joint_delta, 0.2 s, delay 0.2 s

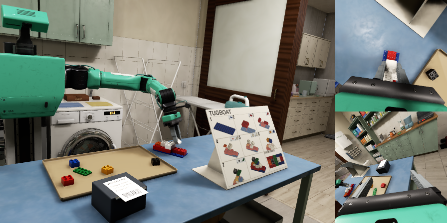R joints 40 65 -38 136 36 -43 -116, 569 -208 227, 83 48 -27, 39 -86 -33, 110. L joints 78 78 -81 100 -110 73 50, 596 552 78, 33 16 -93, 43 -90 0, 31. Torso joints 590. Base. Camera 1438 -189 431, -77 61 -20, 61 79 8

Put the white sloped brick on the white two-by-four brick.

L486495494496491488505469 B500500500
